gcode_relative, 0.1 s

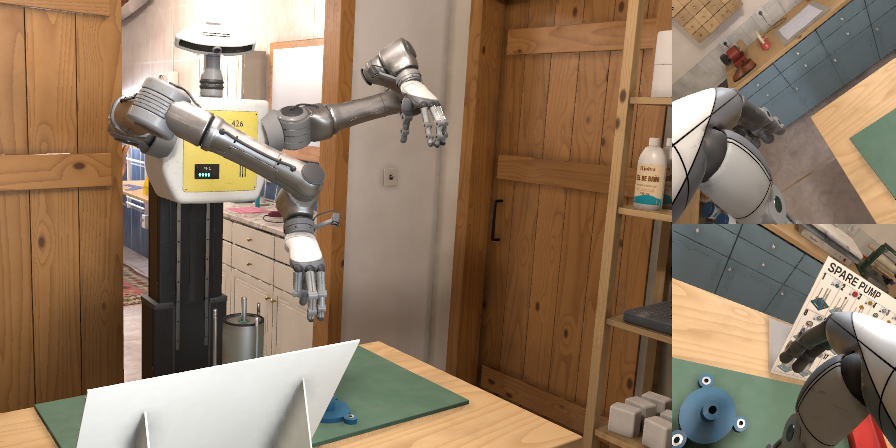R 706 -72 227, 1 1 -100, 93 -38 1, 92, tips 10 -4 134, 26 105 136, 7 104 135, -11 43 71. L 522 341 552, 0 0 -100, -100 0 0, 104, tips 9 10 133, 25 -112 135, 7 -113 135, -11 -113 131. Base. Camera 1878 -829 626, -81 56 -16, 56 83 4

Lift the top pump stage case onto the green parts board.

T1 G91 G1 X-18.8 Y-9.0 Z7.1 A-0.1 B0.0 C-1.2 S103.5
